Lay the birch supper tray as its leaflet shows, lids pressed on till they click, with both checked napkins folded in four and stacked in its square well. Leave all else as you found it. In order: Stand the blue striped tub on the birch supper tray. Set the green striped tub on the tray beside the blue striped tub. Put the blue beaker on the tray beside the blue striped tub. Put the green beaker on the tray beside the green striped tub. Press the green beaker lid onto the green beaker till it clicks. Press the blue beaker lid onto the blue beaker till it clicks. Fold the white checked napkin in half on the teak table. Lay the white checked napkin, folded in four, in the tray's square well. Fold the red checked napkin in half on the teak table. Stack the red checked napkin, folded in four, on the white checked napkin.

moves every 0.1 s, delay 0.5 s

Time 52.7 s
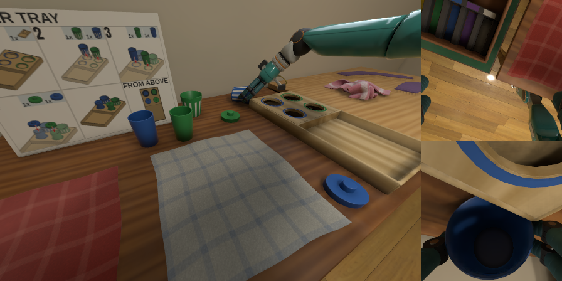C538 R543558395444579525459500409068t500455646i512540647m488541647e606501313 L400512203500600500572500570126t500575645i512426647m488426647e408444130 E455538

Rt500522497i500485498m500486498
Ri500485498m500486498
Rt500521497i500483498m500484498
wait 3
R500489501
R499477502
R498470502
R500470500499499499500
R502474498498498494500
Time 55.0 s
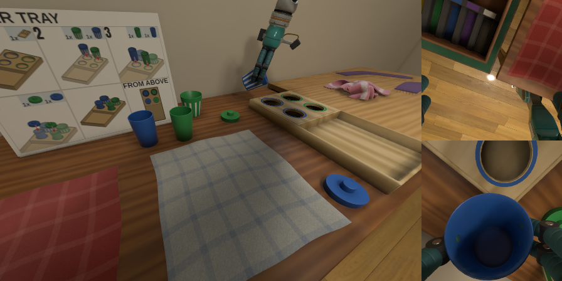C538 R551537388487599505466500406063t500457645i512538647m488537647e601479324 L400512203500600500572500570126t500575645i512426647m488426647e408444130 E455538

R508506491494498477500e474501509
R508506491494498477500e474497509
R509505492495498478500e476498507
R507505493496498483500e480499505
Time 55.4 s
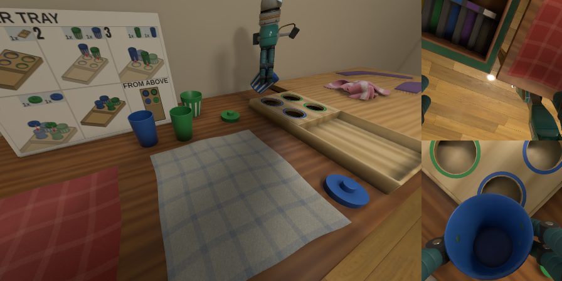C538 R557537384521598495470502405063t500457645i512538647m488537647e591478329 L400512203500600500572500570126t500575645i512426647m488426647e408444130 E455538

R505503496498499488500e486499503
R503502498499499493500e492500502
hold
hold
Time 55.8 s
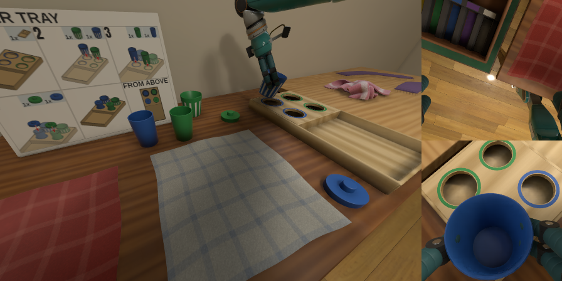C538 R561539380553584488473503404063t500457645i512538647m488537647e581479333 L400512203500600500572500570126t500575645i512426647m488426647e408444130 E455538

hold
R498507497e499500500
R497514495e497500501
R497517496e495500501
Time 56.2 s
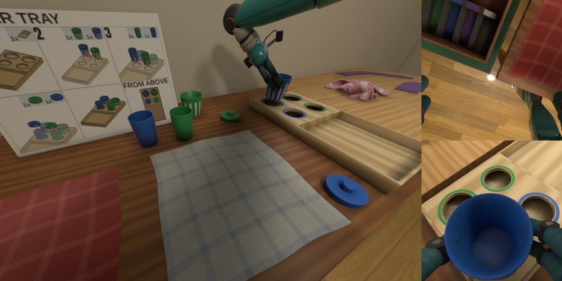C538 R564540378569571486476504403063t500457645i512538647m488537647e574479335 L400513203500600500572500570126t500575645i512426647m488426647e408444130 E455538

R499516498e494501501
R500515500e494504500
R500515500t500515498i500487498m500488498e495507500
R500510500t500505500i500496500m500496500
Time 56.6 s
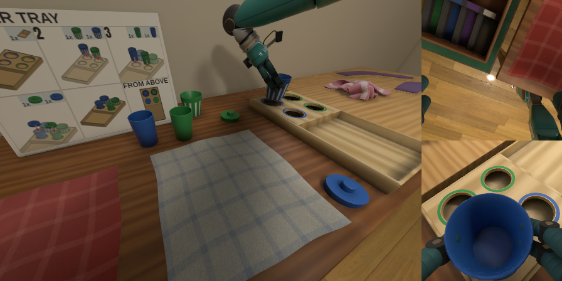C538 R564541377569571486476504403063t500457645i512538647m488537647e574479335 L400512203500600500572500570126t500575645i512426647m488426647e408444130 E455538

Rt500499500i500501500m500501500
Rt500498500i500502500m500502500
Rt500497500i500503500m500503500
Rt500497500i500504500m500504500
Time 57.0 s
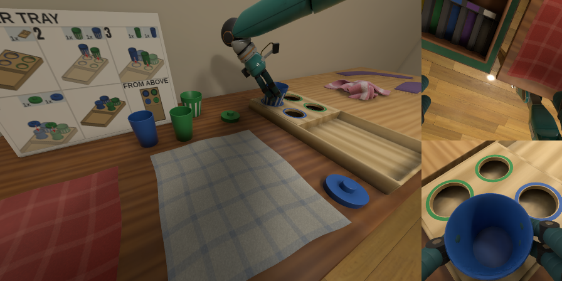C538 R563548376569571486476504403063t500457645i512538647m488537647e572480335 L400513203500600500572500570126t500575645i512426647m488426647e408444130 E455538

Rt500489500i500513500m500514500
hold
Rt500494500
Rt500499500
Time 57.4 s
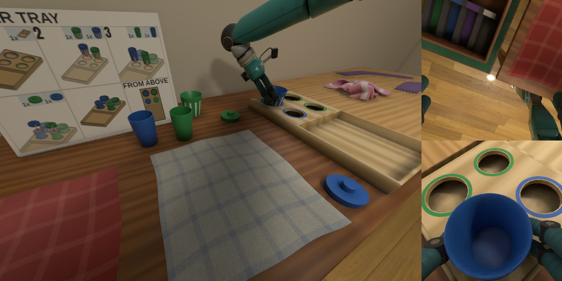C538 R563551376569571486476504403067t500455645i512539647m488538647e571481335 L400512203500600500572500570126t500575645i512426647m488426647e408444129 E455538

Rt500501500
Rt500501500
hold
hold
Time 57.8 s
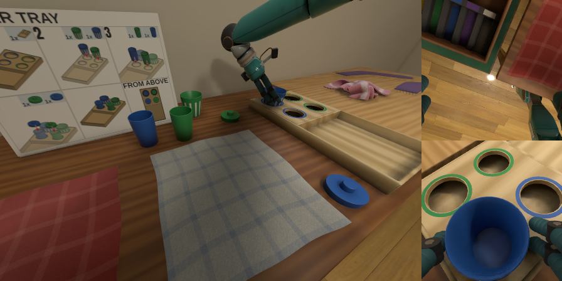C538 R563551376569571486476504403086t500446646i512549647m488549647e571481335 L400512203500600500572500570126t500575645i512426647m488426647e408444130 E455538

R493489501
R485477502t500496500i500505500m500505500
R478470503t500494500i500507500m500506500e486482505
R472470503500500502500e482475505
R462476500501499510500e488473503
R453486495502497518500e497479501
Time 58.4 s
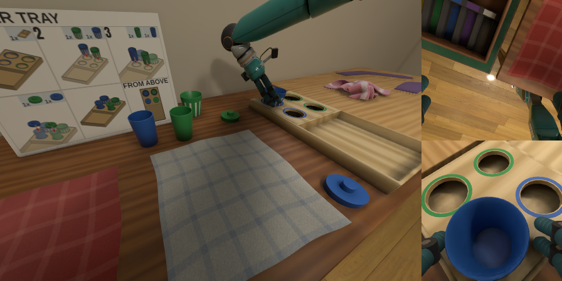C538 R563550376569571486476504403090t500446645i512552647m488553647e571481335 L400512203500600500572500570126t500575645i512426647m488426647e408444130 E455538

R449493493502496521500m500501500
R448496493502497522500
R448496493502497523500
R448496493503496523500
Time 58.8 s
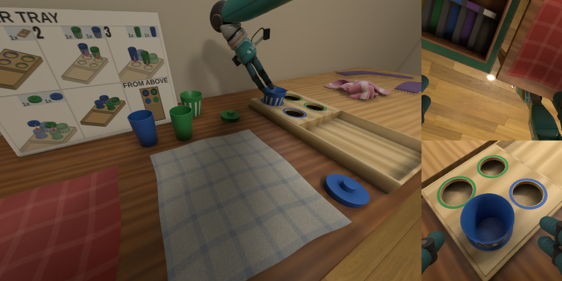C538 R552538378567573487476504403101t500440646i512559647m488558647e566474337 L400512203500600500572500570126t500575645i512426647m488426647e408444130 E455538

R448496493503496522500
R448496492502497522500
R450496493502497522500
R452497493502497521500
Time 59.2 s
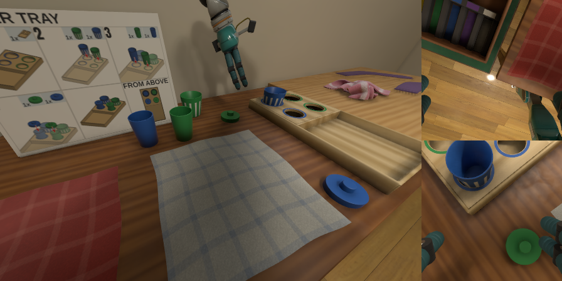C538 R529536375541591493481501402102t500440645i512559647m488559647e565468337 L400513203500600500572500570126t500575645i512426647m488426647e408444130 E455538

R461498495502497517500
R472498497502498512500
R486498498501499507500
R496500499
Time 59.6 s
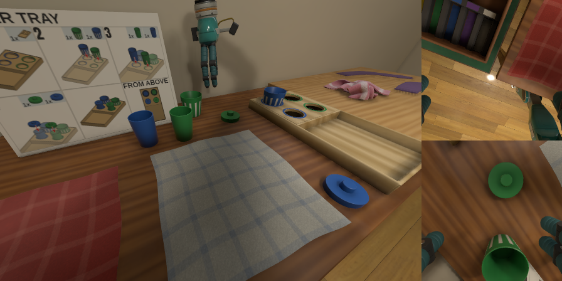C538 R505534372509600498486500401102t500440645i512559647m488559647e565468337 L400513203500600500572500570126t500575645i512426647m488426647e408444130 E455538

hold
hold
hold
hold
